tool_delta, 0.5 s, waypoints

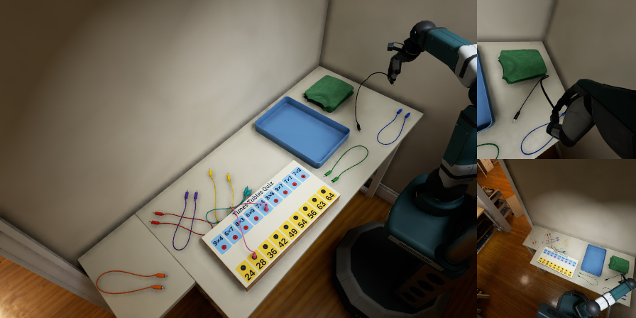R 549 846 1013, -19 93 -33, 21 36 91, 2, tips 17 35 107, 18 58 108, 6 45 63. Base. Camera 1098, -6 79 61, 100 8 0

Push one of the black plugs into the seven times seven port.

R505503465451467445498t502518488i504483489m500500500
